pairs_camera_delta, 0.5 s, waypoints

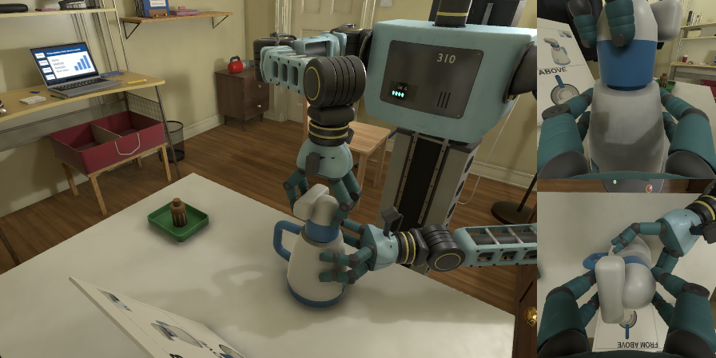R 90 52 558, 0 86 52, 81 30 -50, 59, tips 18 -37 131, 19 39 131, -19 38 131, -19 -37 131. L 102 129 599, -100 -1 0, 0 -52 86, 69, tips 19 42 131, 19 -43 131, -19 -56 131, -19 56 131. Base. Camera 522, 1 -85 -52

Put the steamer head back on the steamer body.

R: position x=+2 y=-33 z=-18 rotation rx=+0.2 ry=-2.2 rz=-1.2 grip=+26 thumb thumb_x=+0 thumb_y=-16 thumb_z=+0 index index_x=+0 index_y=+13 index_z=+0 middle middle_x=+0 middle_y=+15 middle_z=+0 ring ring_x=+0 ring_y=-14 ring_z=+0 | L: position x=+1 y=+1 z=-2 rotation rx=+0.9 ry=-0.2 rz=+0.0 grip=-14 thumb thumb_x=+0 thumb_y=-27 thumb_z=-4 index index_x=-2 index_y=+41 index_z=-9 middle middle_x=-2 middle_y=+39 middle_z=-2 ring ring_x=-2 ring_y=-36 ring_z=-1 | base forward=+0 left=+0 turn_left=+0.0
